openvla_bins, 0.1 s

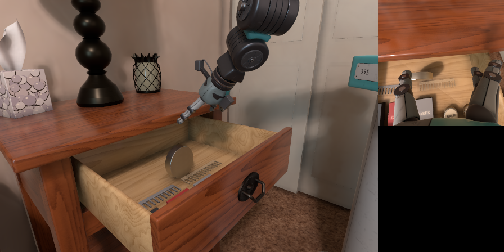R 26 -36 617, -41 55 72, 72 -29 63, 106, tips 0 -64 122, 19 84 110, 0 62 123, -19 84 110. Camera 323, -3 -95 -30

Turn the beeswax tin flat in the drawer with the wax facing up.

124 139 116 131 122 133 255 128 128 128 128 128 128 128 128 128 128 128 128
